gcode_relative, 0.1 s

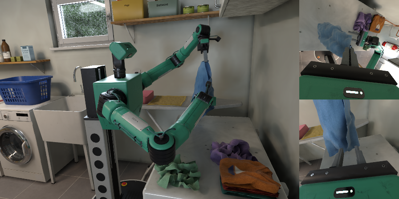R 570 26 201, 12 94 -31, 99 -12 0, 33. L 569 152 430, 7 -46 -88, 0 -89 46, 2. Base. Camera 508 -1176 551, -22 94 -26, 98 21 -6

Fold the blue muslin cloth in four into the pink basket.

T1 G91 G1 X-0.8 Y5.5 Z-2.8 A0.6 B-0.3 C-1.9 S32.9
T2 G91 G1 X0.0 Y0.0 Z0.0 A0.0 B0.0 C0.0 S4.6
